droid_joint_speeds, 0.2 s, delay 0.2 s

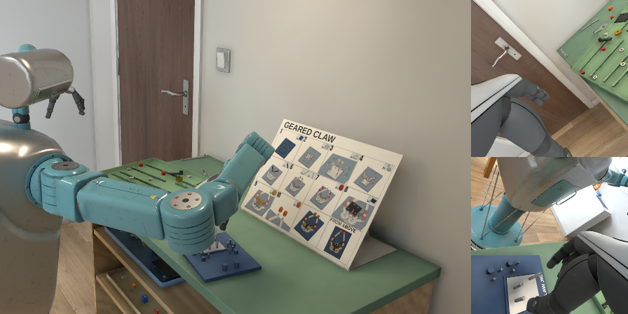R joints 108 82 -76 102 130 -99 -86, 430 -374 79, 5 2 -100, -39 92 0, 36, tips 15 12 125, 15 81 126, 6 43 74. L joints 6 98 48 114 98 -83 23, 491 392 206, 0 0 -100, -99 15 0, 96, tips 15 12 123, 21 -106 124, 4 -106 125. Torso joints 110. Base. Camera -318 -1095 574, 72 62 -30, 66 -75 5

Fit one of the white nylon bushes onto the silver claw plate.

[-0.01, 0.02, 0.00, -0.02, 0.00, -0.01, -0.04, 0.63, 0.000, 0.000, 0.000, 0.000, 0.000, 0.000, 0.000, 0.000, 0.000, 0.00, 0.03, 0.01, 0.02, 0.01, 0.00, 0.03, 0.00, 0.000, 0.000, 0.000, 0.000, 0.000, 0.000, 0.000, 0.000, 0.000, 0.000, 0.057, 0.186, 0.01]
